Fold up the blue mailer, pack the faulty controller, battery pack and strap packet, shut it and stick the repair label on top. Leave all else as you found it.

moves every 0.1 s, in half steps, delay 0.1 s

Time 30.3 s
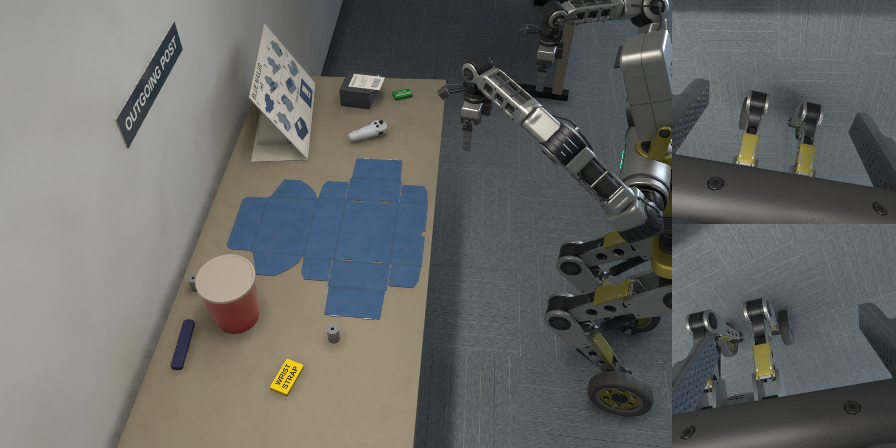C547 R632813685500600500538500593110e703766695 L567804614500600500538500593110e610768560

hold
R500496500 L500496500
R500486500e500486500 L500486500e500486500
R500472500e500472500 L500474500e499470498
R500460500e500460500 L500460500e500460500
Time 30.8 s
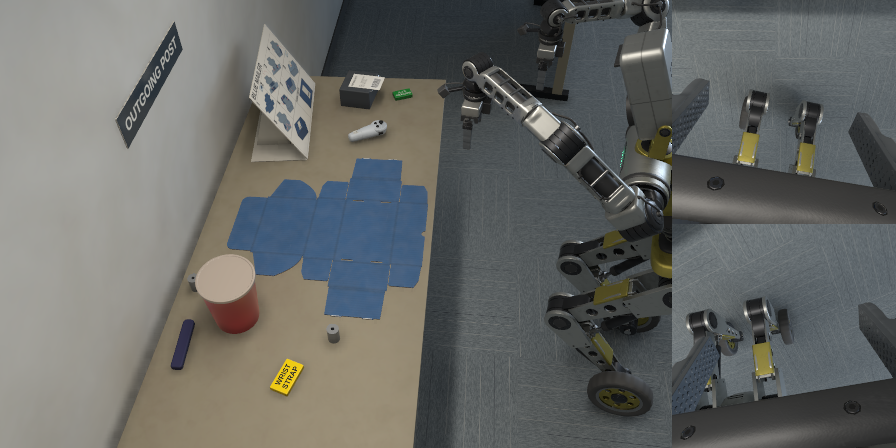C547 R632809685500600500538500593110e703763694 L567801614500600500538500593110e610766560

R500452500e499456498 L500450500e501458504
R500448500e499454498 L500448500e502458506
R500454500e499456498 L500454500e501458502
R500460500e500458500 L500458500e500458500
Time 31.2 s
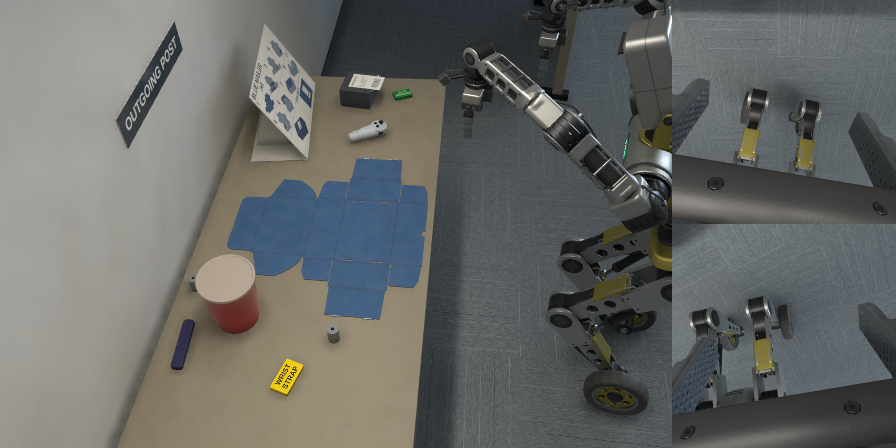C547 R632799685500600500538500593110e703754694 L567790614500600500538500593110e611757560

R500460500e500458500 L500460500e500458500
R500458500e500460500 L500460500e500458500
R500458500e500460500 L500458500e500460500
R500460500e500460500 L500458500e500460500
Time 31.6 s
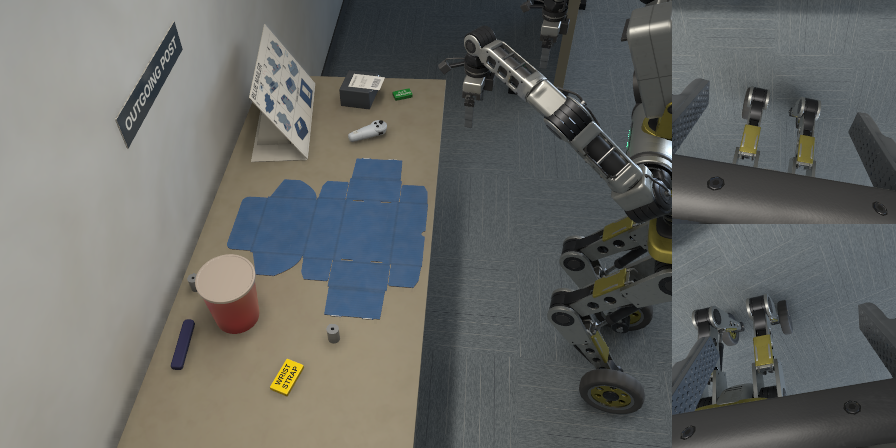C547 R632789685500600500538500593110e703745694 L567780614500600500538500593110e611748561

R500462500e500460500 L500462500e500460500
R500460500e500460500 L500462500e500460500
R500462500e500460500 L500460500e499460498
R500460500e500458500 L500458500e500460500
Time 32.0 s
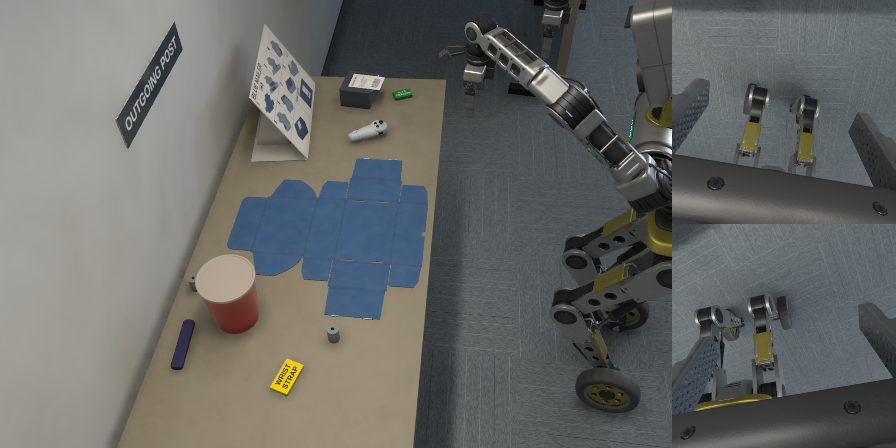C547 R632782685500600500538500593110e703737694 L567773614500600500538500593110e611739560

R500462500e501460502 L500464500e499458498
R500472500e501462504 L500472500e497458493
R500486500e501478504 L500486500e497474493
hold
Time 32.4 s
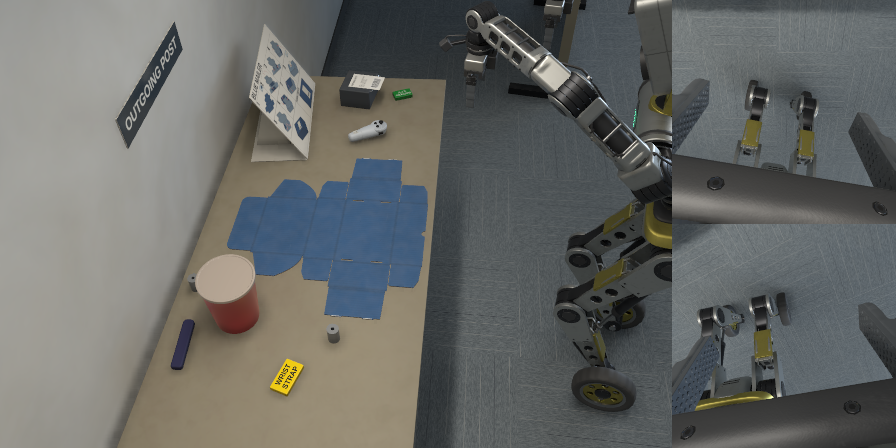C547 R632776685500600500538500593110e703729695 L567767614500600500538500593110e610731559

hold
hold
hold
L500498500 B501500501
R500500500 B507500506
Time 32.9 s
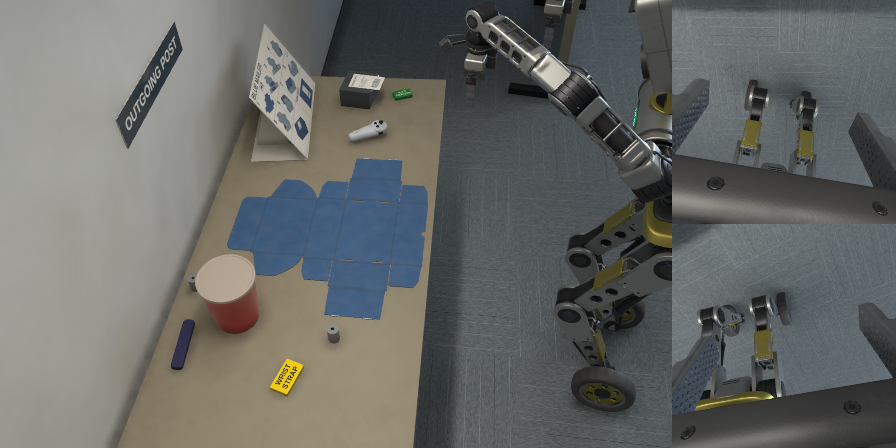C547 R632776685500600500537500593110e703729695 L567767614500600500538500593110e610732559

B518500515
B531501524
B542501533
L495502498 B550502540
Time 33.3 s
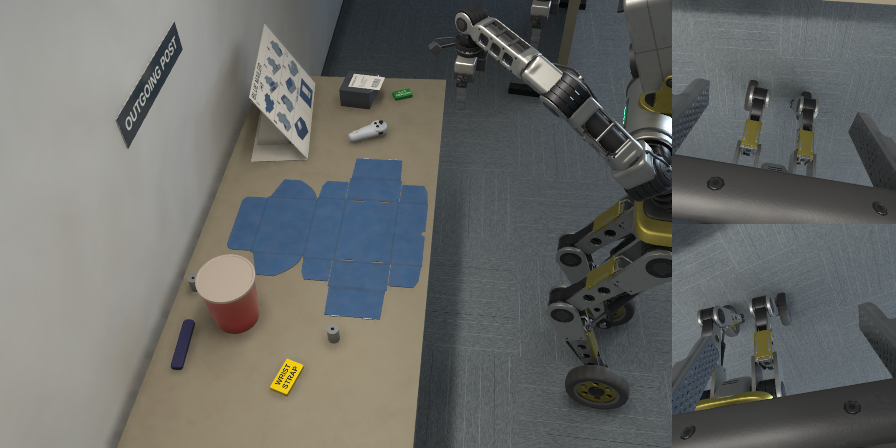C547 R615776685500600500531500595110e685729699 L555767610500600500532500595110e601732558

R497500499 B557502546
B563503550
B566503553
B568504555
